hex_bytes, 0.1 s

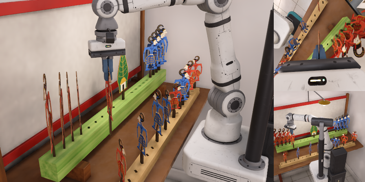R -94 306 877, 1 100 -1, -95 1 -32, 2. Base. Camera 1468, 0 38 93, 100 0 0

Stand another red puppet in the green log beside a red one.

6EB8C67D88027F9853FFF800800800
